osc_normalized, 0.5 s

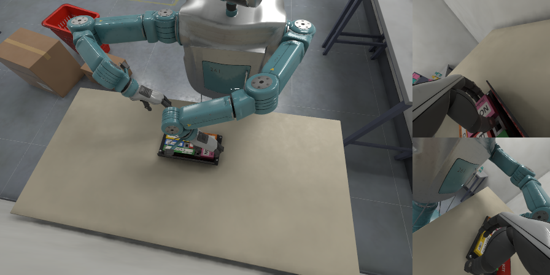R 373 -232 112, 0 0 -100, -1 100 0, 65, tips 15 6 125, 21 86 125, 4 87 125. L 493 -19 40, -1 1 -100, 0 -100 -1, 47, tips 16 -16 124, 21 -78 126, 4 -79 125. Base. Camera 745 48 745, -41 -11 -91, -18 98 -4

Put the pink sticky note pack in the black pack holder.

[0.000, 0.000, 0.000, 0.000, 0.000, 0.000, -0.37, 0.000, 0.000, 0.000, 0.000, 0.000, 0.000, 0.000, 0.000, 0.000, 0.003, 0.001, 0.091, 0.000, 0.000, 0.000, -0.29, -0.003, 0.064, 0.000, -0.001, -0.055, 0.000, 0.000, -0.054, 0.002, 0.000, 0.000, 0.000]
